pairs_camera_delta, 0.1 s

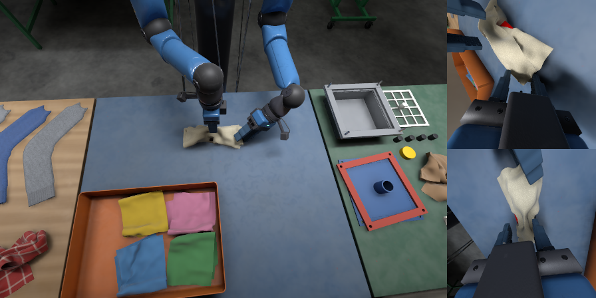R -36 -91 710, 1 38 92, 1 92 -38, 45. L 70 -45 747, -66 54 53, 62 -1 78, 45. Base. Camera 704, 6 -39 -92

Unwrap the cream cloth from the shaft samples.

L: position x=+0 y=+0 z=+0 rotation rx=-0.1 ry=+0.1 rz=-0.1 grip=-9
